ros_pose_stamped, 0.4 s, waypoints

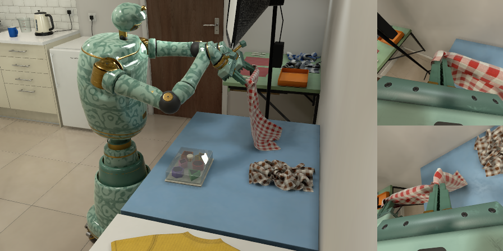R 645 -62 1120, 72 20 -67, -11 -92 -39, 2. L 675 158 1113, 71 46 -53, 23 -87 -45, 3. Base. Camera 717 -1627 1638, -18 89 -43, 98 19 -2
right_pose: {position: {x: 0.6453, y: -0.0622, z: 1.1198}, orientation: {x: -0.904, y: 0.127, z: -0.375, w: 0.162}}
right_gripper: {position: 0.0023}
left_pose: {position: {x: 0.6752, y: 0.1584, z: 1.1127}, orientation: {x: -0.874, y: -0.009, z: -0.410, w: 0.259}}
left_gripper: {position: 0.0026}
base: {forward: 0.0000, left: 0.0000, turn_left: 0.000}

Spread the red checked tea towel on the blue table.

right_pose: {position: {x: 0.6105, y: -0.0531, z: 1.0858}, orientation: {x: -0.928, y: 0.115, z: -0.321, w: 0.147}}
right_gripper: {position: 0.0027}
left_pose: {position: {x: 0.6413, y: 0.1683, z: 1.0800}, orientation: {x: -0.904, y: -0.022, z: -0.354, w: 0.240}}
left_gripper: {position: 0.0031}
base: {forward: 0.0000, left: -0.0003, turn_left: 0.001}
